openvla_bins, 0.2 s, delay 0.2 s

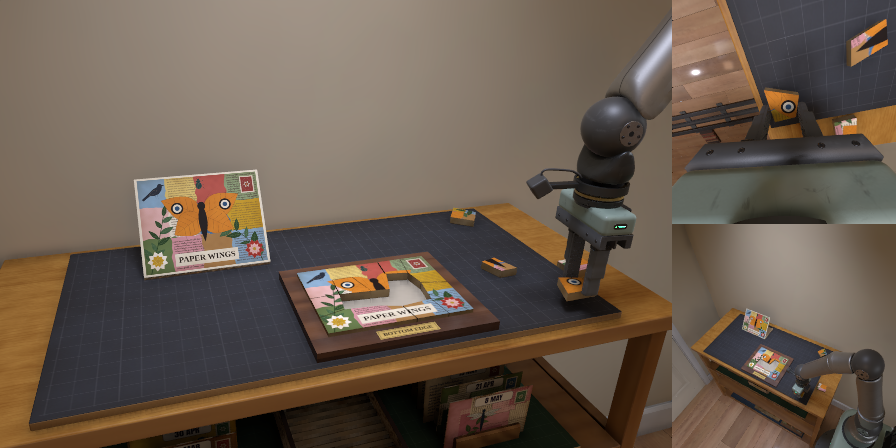R 356 79 822, -1 92 40, -17 -39 90, 39. Base. Camera 449, 1 -92 -40

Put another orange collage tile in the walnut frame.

93 124 131 129 123 127 85 128 128 128
